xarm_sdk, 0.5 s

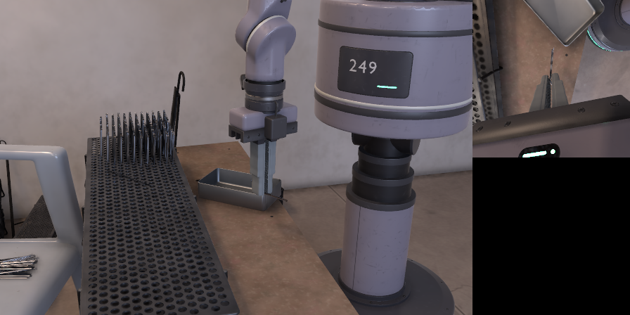R 431 -100 81, 1 0 -100, -89 46 -1, 6. Camera 1211 302 465, -81 -47 -35, -50 86 0
arm.set_servo_cartesian([431.0, -99.9, 80.7, -179.7, 0.4, -117.1])
arm.set_gripper_position(45)

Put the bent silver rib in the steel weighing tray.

arm.set_servo_cartesian([361.6, -179.5, 78.1, -180.1, -0.2, -102.5])
arm.set_gripper_position(3)
